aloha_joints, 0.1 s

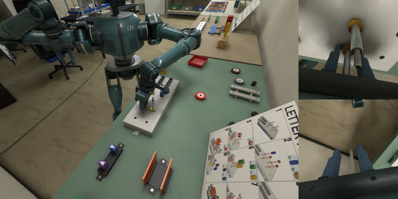R joints 131 69 -93 127 -55 108 -116, 288 -265 242, 0 1 -100, 1 100 1, 33. L joints 96 21 -99 82 -72 81 109, 483 42 57, -13 -15 -98, 77 -64 0, 33. Torso joints 285. Base. Camera 942 -17 542, -70 14 -70, 23 97 -5
[1.676, 0.372, -1.724, 1.437, -1.265, 1.406, 1.906, 0.30, 2.288, 1.202, -1.622, 2.217, -0.963, 1.884, -2.025, 0.30, 0.285, 0.000, 0.000, 0.000]

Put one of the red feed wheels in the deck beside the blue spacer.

[1.704, 0.372, -1.724, 1.437, -1.241, 1.419, 1.907, 0.66, 2.287, 1.204, -1.622, 2.220, -0.964, 1.883, -2.024, 0.30, 0.285, 0.000, 0.000, 0.000]
